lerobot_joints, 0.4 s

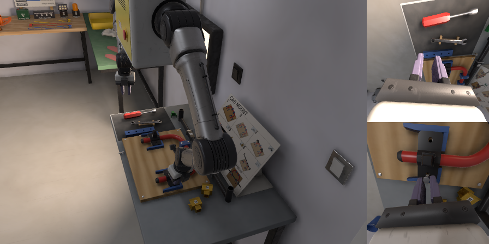R joints 0 54 -86 106 15 -35 -27, 55 -235 78, -8 29 -95, 97 25 0, 13. L joints -15 72 -88 130 -15 -59 -10, -36 321 207, 0 0 -100, 95 -30 0, 22. Torso joints 705. Base. Camera -269 -1032 993, 32 75 -58, 93 -35 6
{"right_j1.pos": 0.5, "right_j2.pos": 54.3, "right_j3.pos": -85.9, "right_j4.pos": 105.7, "right_j5.pos": 15.4, "right_j6.pos": -35.4, "right_j7.pos": -27.5, "right_grip.pos": 14, "left_j1.pos": -15.1, "left_j2.pos": 72.4, "left_j3.pos": -87.6, "left_j4.pos": 130.4, "left_j5.pos": -15.2, "left_j6.pos": -58.6, "left_j7.pos": -10.4, "left_grip.pos": 24, "t1.pos": 705.1, "forward.pos": 0.0, "left.pos": 0.0, "turn_left.pos": 0.0}

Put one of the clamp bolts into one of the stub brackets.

{"right_j1.pos": 0.3, "right_j2.pos": 53.6, "right_j3.pos": -85.9, "right_j4.pos": 104.5, "right_j5.pos": 15.2, "right_j6.pos": -35.0, "right_j7.pos": -27.5, "right_grip.pos": 0, "left_j1.pos": -15.1, "left_j2.pos": 72.4, "left_j3.pos": -87.6, "left_j4.pos": 130.4, "left_j5.pos": -15.2, "left_j6.pos": -58.6, "left_j7.pos": -10.4, "left_grip.pos": 24, "t1.pos": 705.0, "forward.pos": 0.0, "left.pos": -0.1, "turn_left.pos": 0.0}
